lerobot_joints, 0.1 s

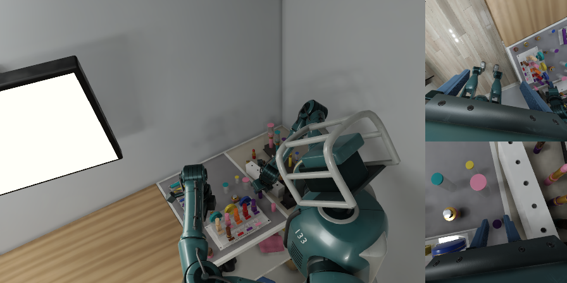R joints 0 98 -51 122 29 -50 115, 288 -495 53, 29 -34 -90, -77 -64 0, 33. L joints 109 7 -85 84 108 -99 80, 415 -38 385, 0 0 -100, 0 -100 0, 110. Torso joints 461. Base. Camera 156 614 1253, 22 -75 -62, -98 -18 -13
{"right_j1.pos": 0.5, "right_j2.pos": 97.7, "right_j3.pos": -51.4, "right_j4.pos": 122.3, "right_j5.pos": 28.8, "right_j6.pos": -49.6, "right_j7.pos": 115.1, "right_grip.pos": 30, "left_j1.pos": 109.0, "left_j2.pos": 7.3, "left_j3.pos": -84.6, "left_j4.pos": 84.4, "left_j5.pos": 108.3, "left_j6.pos": -99.3, "left_j7.pos": 79.5, "left_grip.pos": 100, "t1.pos": 460.8, "forward.pos": 0.0, "left.pos": 0.0, "turn_left.pos": 0.0}

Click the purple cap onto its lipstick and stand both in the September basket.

{"right_j1.pos": -0.1, "right_j2.pos": 95.4, "right_j3.pos": -52.1, "right_j4.pos": 120.7, "right_j5.pos": 26.3, "right_j6.pos": -49.5, "right_j7.pos": 115.9, "right_grip.pos": 27, "left_j1.pos": 109.0, "left_j2.pos": 7.3, "left_j3.pos": -84.6, "left_j4.pos": 84.4, "left_j5.pos": 108.3, "left_j6.pos": -99.3, "left_j7.pos": 79.5, "left_grip.pos": 100, "t1.pos": 460.8, "forward.pos": 0.0, "left.pos": 0.0, "turn_left.pos": 0.0}
